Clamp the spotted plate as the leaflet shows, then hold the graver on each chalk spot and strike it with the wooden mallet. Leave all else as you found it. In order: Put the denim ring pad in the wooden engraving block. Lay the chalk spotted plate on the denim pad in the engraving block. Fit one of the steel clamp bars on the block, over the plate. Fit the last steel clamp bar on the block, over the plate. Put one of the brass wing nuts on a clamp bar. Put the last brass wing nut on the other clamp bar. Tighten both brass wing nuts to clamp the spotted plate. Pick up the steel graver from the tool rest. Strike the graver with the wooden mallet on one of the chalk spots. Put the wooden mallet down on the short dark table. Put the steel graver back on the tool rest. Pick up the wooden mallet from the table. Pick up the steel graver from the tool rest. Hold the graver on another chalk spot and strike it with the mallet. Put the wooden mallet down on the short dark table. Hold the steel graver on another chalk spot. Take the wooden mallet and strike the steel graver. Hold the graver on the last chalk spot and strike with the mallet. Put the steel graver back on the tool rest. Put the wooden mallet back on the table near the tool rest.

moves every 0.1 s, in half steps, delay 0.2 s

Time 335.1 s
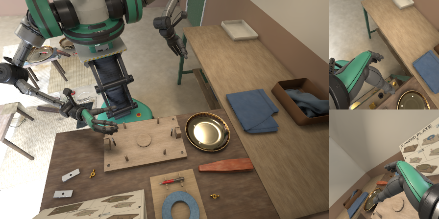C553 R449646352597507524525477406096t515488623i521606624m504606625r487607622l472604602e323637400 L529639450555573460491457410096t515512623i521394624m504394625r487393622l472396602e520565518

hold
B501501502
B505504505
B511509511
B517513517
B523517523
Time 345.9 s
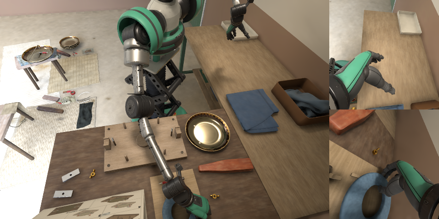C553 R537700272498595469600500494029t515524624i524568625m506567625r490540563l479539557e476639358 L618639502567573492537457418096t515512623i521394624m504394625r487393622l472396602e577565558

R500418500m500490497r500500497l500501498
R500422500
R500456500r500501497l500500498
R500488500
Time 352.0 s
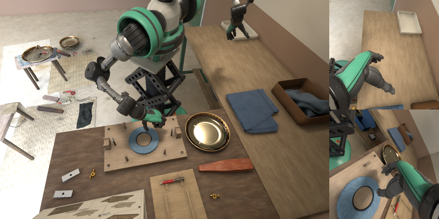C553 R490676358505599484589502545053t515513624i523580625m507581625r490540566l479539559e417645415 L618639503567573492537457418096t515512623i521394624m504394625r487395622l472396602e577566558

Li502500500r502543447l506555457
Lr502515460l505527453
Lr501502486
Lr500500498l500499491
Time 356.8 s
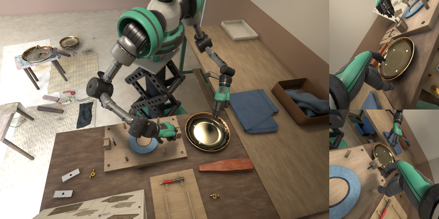C553 R507675339514599492581493559033t515523624i523570626m507571625r490540566l479539559e426646389 L575691393506593464541531586076t515499624i524410625m506406625r490460566l479461560e566659512

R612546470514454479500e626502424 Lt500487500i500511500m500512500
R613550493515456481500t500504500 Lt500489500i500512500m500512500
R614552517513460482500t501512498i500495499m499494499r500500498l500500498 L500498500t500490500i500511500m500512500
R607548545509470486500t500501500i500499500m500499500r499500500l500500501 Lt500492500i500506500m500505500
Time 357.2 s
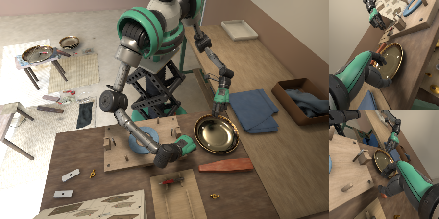C553 R530682332526596508557478579029t515524624i523568625m507568625r490540566l479539559e447643368 L575692394506593464541531586047t515484624i524423626m506421625r490460566l479461560e565659512

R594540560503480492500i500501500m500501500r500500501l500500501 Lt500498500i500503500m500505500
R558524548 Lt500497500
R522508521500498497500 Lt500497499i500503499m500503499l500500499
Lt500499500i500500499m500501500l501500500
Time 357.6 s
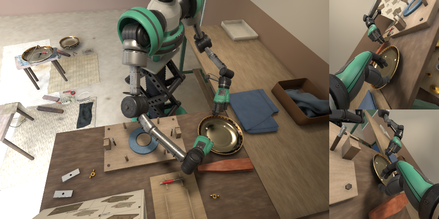C553 R550691341530593520538469587025t515527624i523567625m506567625r490540566l478539560e470647365 L575692393506593464541531586030t515476624i524432626m506430625r490460566l479461560e565659512

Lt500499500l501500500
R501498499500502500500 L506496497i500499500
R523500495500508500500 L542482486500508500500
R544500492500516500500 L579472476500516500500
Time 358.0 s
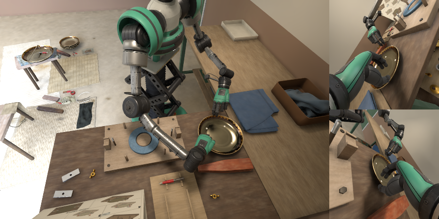C553 R551692342531593520538469587027t515526624i523568625m506568625r490540566l478539560e471648366 L575692393506593464541531586027t515475624i524432625m506432625r490460566l479461560e565659512

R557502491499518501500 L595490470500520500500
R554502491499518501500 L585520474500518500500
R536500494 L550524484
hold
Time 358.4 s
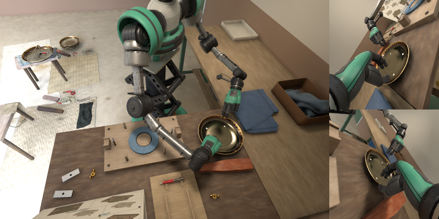C553 R560692340532593516547469583027t515526624i523568625m506568625r490540566l478539560e475648366 L589690389502593463550531581027t515474624i524432625m506432625r490460566l479461560e572654504

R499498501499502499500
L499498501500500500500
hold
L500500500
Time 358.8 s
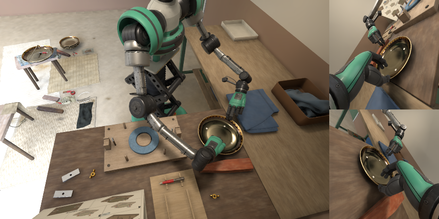C553 R563692340533593515550469581027t515526624i523568625m506568625r490540566l478539560e478648366 L593692387501593463552531580027t515474624i524432625m506432625r490460566l479461560e574651498

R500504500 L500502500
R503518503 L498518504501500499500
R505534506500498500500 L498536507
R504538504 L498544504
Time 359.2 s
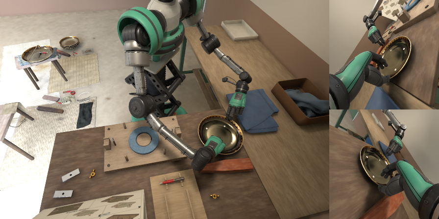C553 R563693339534593515550469581027t515526624i523568625m506568625r490540566l478539560e478648366 L594692387501593463552531580027t515474624i524432625m506432625r490460566l479461560e574651498

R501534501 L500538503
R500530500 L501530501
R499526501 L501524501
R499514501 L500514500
